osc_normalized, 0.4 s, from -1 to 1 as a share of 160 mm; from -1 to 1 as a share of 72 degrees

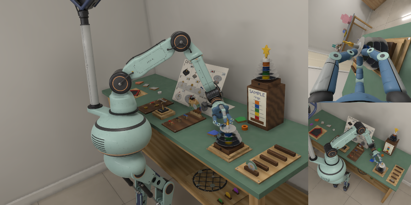R 138 -525 112, -69 -69 -20, 15 14 -98, 12, tips 0 -14 147, 12 7 146, -12 7 146. Base. Camera -850 -1127 742, 63 68 -39, 68 -71 -15

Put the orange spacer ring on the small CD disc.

[0.208, 0.078, 0.058, 0.051, -0.180, -0.050, 0.79, 0.000, -0.019, 0.000, 0.015, 0.009, 0.000, -0.020, 0.009, 0.000, 0.000, 0.000, 0.000]
